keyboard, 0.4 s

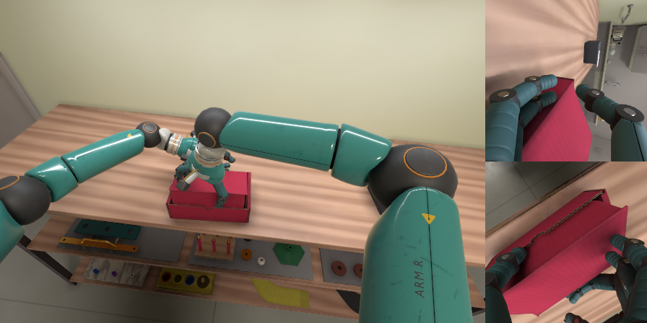R -79 475 373, -19 97 16, -82 -25 51, 101, tips 0 -59 146, 12 60 146, -12 57 147. L -19 496 495, 93 37 -6, 36 -93 -8, 22, tips 0 20 146, 12 -19 146, -12 -19 147. Base. Camera 578, 4 70 71, 100 -6 0

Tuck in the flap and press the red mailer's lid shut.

R> d1 f7 s6 i1 e1 l9 x4 index 0 -2 1 L> x1
